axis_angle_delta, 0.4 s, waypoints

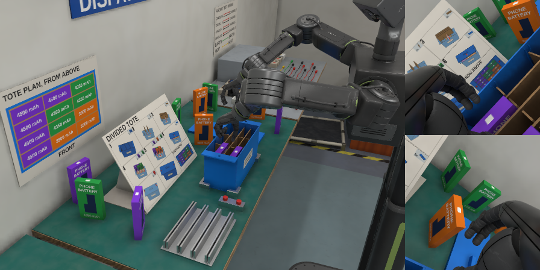R 563 -199 223, 0 0 -100, 97 -25 0, 36, tips 12 15 105, 20 63 105, 5 63 105, -8 34 56, -17 33 50. L 506 53 202, 1 -3 -100, -97 25 -2, 36, tips 12 -15 105, 20 -63 105, 6 -64 106, -8 -33 55, -18 -33 50. Base. Camera 211 1213 839, 28 -84 -47, -95 -33 2

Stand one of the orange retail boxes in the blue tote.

right position: 0.0 0.0 0.0; gripper: 3.6; thumb: 0.0 0.0 0.0; index: 0.0 0.0 0.0; middle: 0.0 0.0 0.0; ring: 0.0 0.0 0.0; little: -0.1 0.0 -0.1
left position: 0.0 0.0 0.0; thumb: 0.0 0.0 0.0; index: 0.0 0.0 0.0; middle: 0.0 0.0 0.0; ring: 0.0 0.0 0.0; little: 0.0 0.0 0.0
base: 4.7 9.6 -13.1
